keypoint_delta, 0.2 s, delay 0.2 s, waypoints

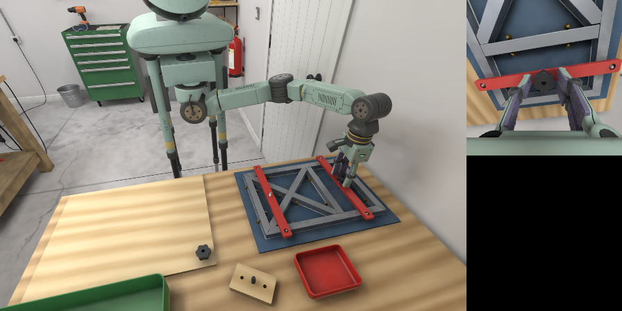R 353 515 525, 0 100 0, -6 0 100, 46. Base. Camera 1428, -1 63 78, 100 2 0

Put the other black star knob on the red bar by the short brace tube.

R500493500500500500500500500 B500500500
